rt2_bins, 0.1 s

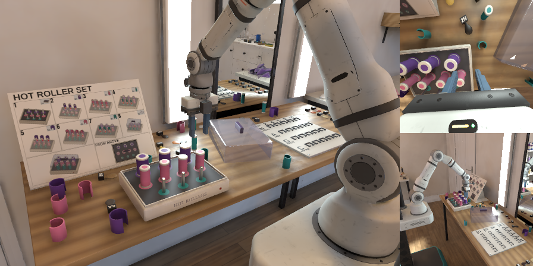R 572 39 150, 0 0 -100, -3 -100 0, 41. Base. Camera -124 524 533, 74 -52 -41, -56 -83 3

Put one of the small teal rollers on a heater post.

0 144 119 125 128 128 128 160 128 128 128
